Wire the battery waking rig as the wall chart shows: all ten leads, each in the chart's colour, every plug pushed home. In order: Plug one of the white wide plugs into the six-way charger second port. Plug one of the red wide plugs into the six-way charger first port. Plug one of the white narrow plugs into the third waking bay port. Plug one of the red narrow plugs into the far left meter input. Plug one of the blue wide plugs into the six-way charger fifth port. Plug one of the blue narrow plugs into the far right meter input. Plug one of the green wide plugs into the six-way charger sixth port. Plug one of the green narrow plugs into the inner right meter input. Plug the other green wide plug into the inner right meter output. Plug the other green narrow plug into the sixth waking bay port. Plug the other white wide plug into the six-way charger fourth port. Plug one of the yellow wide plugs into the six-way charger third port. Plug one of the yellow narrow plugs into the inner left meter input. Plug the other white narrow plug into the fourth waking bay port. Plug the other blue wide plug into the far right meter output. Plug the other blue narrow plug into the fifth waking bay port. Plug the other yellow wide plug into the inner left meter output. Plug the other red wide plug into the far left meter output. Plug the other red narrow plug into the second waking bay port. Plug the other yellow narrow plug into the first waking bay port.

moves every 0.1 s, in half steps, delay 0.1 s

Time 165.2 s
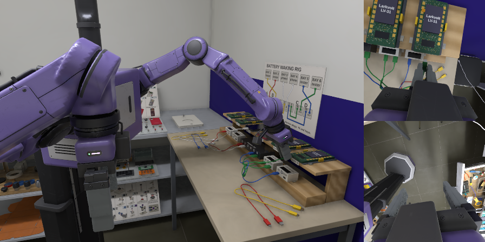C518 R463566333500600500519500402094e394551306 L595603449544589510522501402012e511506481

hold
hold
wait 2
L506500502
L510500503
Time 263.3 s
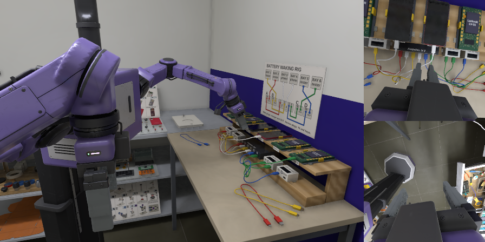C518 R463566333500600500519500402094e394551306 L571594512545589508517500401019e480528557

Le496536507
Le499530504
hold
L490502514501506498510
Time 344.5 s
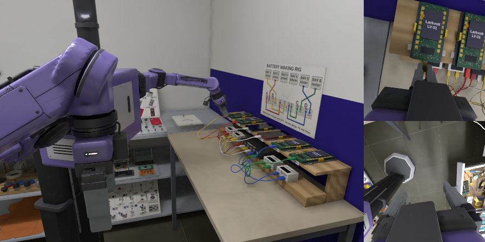C518 R462566333500600500519500402094e394551306 L566604597543590510522500402012e465541564

L522500504
hold
hold
hold
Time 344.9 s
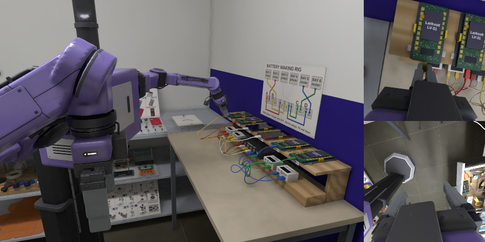C518 R462566333501600500519500402094e394551306 L566604597542590509522500402012e466541563

L508500502
L498500499
L496500499
hold
hold
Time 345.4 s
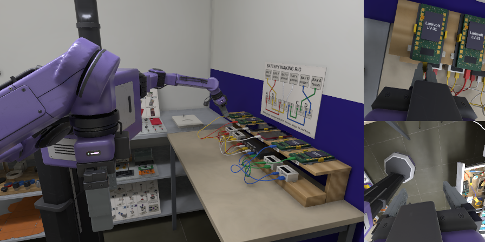C518 R463566333500600500519500402094e394551306 L566604597544589510522500403012e464541564

hold
L499500498500500500510
L496500499499500502507
R500500500
L498498499
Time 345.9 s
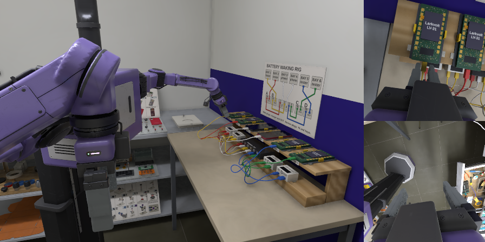C518 R463566333500600500519500402094e394551306 L566605596544589510523500403019e463541564

L499496498
L485482494
L465462491
L437440479
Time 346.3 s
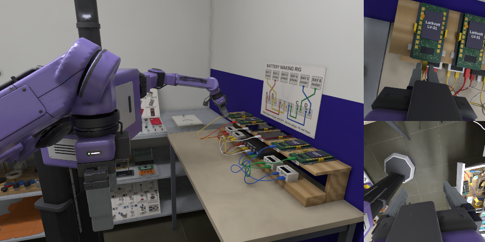C518 R463566334500600500519500402094e394551306 L565604596544589510523500403019e463541564

L415424469499500504500
L402418457497500510500
L396418447495500517531
L396424439494500521500
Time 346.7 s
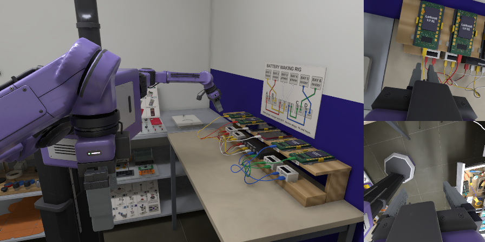C518 R463566334500600500519500402094e394551306 L554593592542590510523500403019e449540566

R501500498 L397428435494502523500
L403436436494502523500
L412444441495502519500
L428456452496500515500
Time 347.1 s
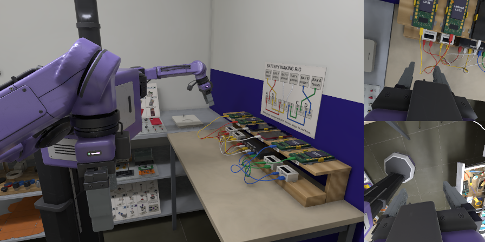C518 R463566333500600500519500402094e394551306 L537581582532594508523500403050e437538565

L445466464497500512500
L469480477498500508500
L485490488
hold
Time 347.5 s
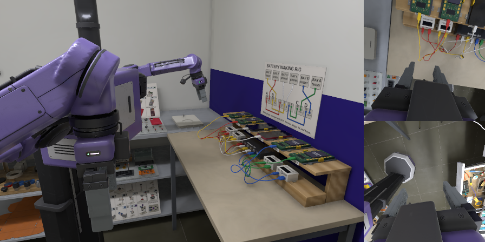C518 R463566333500600500519500402094e394551306 L527575575526596506523500403050e431535563

hold
hold
hold
hold
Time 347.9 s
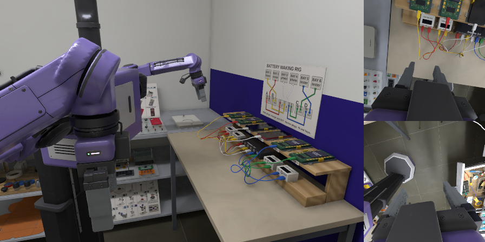C518 R463566333500600500519500402094e394551306 L527574575525597506523500403050e430535563

hold
hold
hold
hold
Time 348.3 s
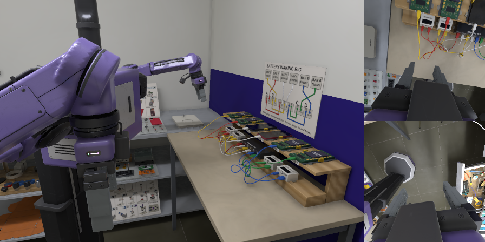C518 R463566333500600500519500402094e394551306 L527574575525597506523500403050e430535563

done
